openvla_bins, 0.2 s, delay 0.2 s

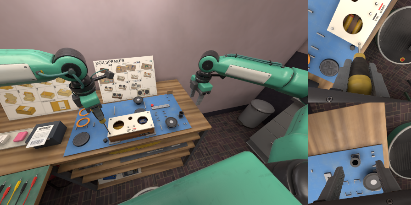R 223 -20 589, -1 72 70, 24 68 -70, 55. L -222 47 437, 1 72 70, 56 58 -60, 29. Base. Camera 576, 0 -72 -70

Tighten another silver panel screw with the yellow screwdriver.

128 128 128 128 128 128 128 128 128 128 126 191 188 1 128 128 128
